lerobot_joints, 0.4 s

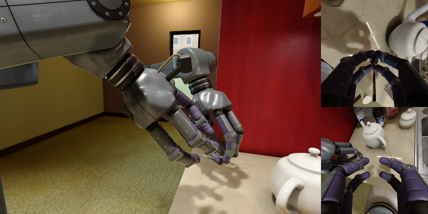R joints 4 61 -7 126 -134 62 -42, 619 -223 171, 70 16 -70, -6 -96 -28, 26, tips 22 -23 176, 22 23 176, -22 23 176, -22 -23 176. L joints 56 16 -57 75 -129 72 -2, 718 -110 92, 34 -32 -89, 58 -67 46, 0, tips 22 9 176, 22 -7 176, -22 -11 177, -22 9 176. Torso joints 755. Camera 536 -567 314, 2 98 -21, 100 -2 1
{"right_j1.pos": 4.2, "right_j2.pos": 60.8, "right_j3.pos": -7.4, "right_j4.pos": 126.0, "right_j5.pos": -133.7, "right_j6.pos": 62.2, "right_j7.pos": -42.1, "right_grip.pos": 17, "right_thumb_x.pos": 22.1, "right_thumb_y.pos": -22.6, "right_thumb_z.pos": 176.1, "right_index_x.pos": 22.1, "right_index_y.pos": 22.6, "right_index_z.pos": 176.2, "right_middle_x.pos": -22.1, "right_middle_y.pos": 22.6, "right_middle_z.pos": 176.2, "right_ring_x.pos": -22.1, "right_ring_y.pos": -22.6, "right_ring_z.pos": 176.2, "left_j1.pos": 56.1, "left_j2.pos": 16.2, "left_j3.pos": -57.3, "left_j4.pos": 75.0, "left_j5.pos": -128.6, "left_j6.pos": 72.2, "left_j7.pos": -2.2, "left_grip.pos": 0, "left_thumb_x.pos": 22.1, "left_thumb_y.pos": 8.9, "left_thumb_z.pos": 175.7, "left_index_x.pos": 22.1, "left_index_y.pos": -7.3, "left_index_z.pos": 175.7, "left_middle_x.pos": -22.1, "left_middle_y.pos": -10.9, "left_middle_z.pos": 176.5, "left_ring_x.pos": -22.1, "left_ring_y.pos": 9.5, "left_ring_z.pos": 176.3, "t1.pos": 754.7}

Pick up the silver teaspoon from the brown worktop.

{"right_j1.pos": 4.2, "right_j2.pos": 60.7, "right_j3.pos": -7.4, "right_j4.pos": 126.1, "right_j5.pos": -133.7, "right_j6.pos": 62.2, "right_j7.pos": -42.1, "right_grip.pos": 18, "right_thumb_x.pos": 22.1, "right_thumb_y.pos": -22.6, "right_thumb_z.pos": 176.6, "right_index_x.pos": 22.1, "right_index_y.pos": 23.0, "right_index_z.pos": 176.3, "right_middle_x.pos": -22.1, "right_middle_y.pos": 23.0, "right_middle_z.pos": 176.3, "right_ring_x.pos": -22.1, "right_ring_y.pos": -23.0, "right_ring_z.pos": 176.3, "left_j1.pos": 51.1, "left_j2.pos": 15.1, "left_j3.pos": -52.4, "left_j4.pos": 74.0, "left_j5.pos": -123.8, "left_j6.pos": 67.5, "left_j7.pos": 5.2, "left_grip.pos": 0, "left_thumb_x.pos": 22.1, "left_thumb_y.pos": 6.2, "left_thumb_z.pos": 174.6, "left_index_x.pos": 22.1, "left_index_y.pos": -4.0, "left_index_z.pos": 174.5, "left_middle_x.pos": -22.1, "left_middle_y.pos": -4.8, "left_middle_z.pos": 174.2, "left_ring_x.pos": -22.1, "left_ring_y.pos": 4.0, "left_ring_z.pos": 174.0, "t1.pos": 754.7}
